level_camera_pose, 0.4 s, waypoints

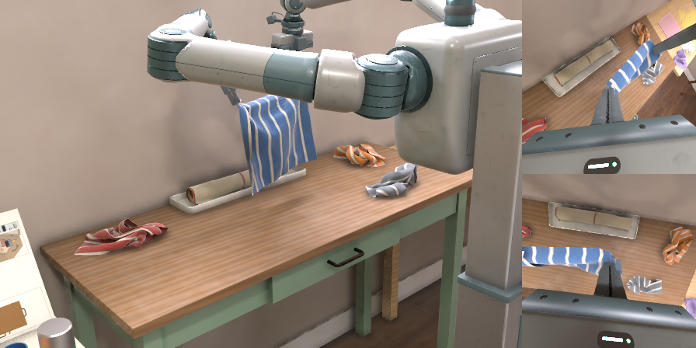R 76 408 1880, -5 100 6, 78 0 63, 2. L -93 406 1743, 33 86 38, 91 -40 11, 2. Base. Camera 1622, -1 34 94, 100 4 0
R519602720495600506578500563002 L477602686533586538591460511002 B500500500

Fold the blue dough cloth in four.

L477602686533586538591460510002
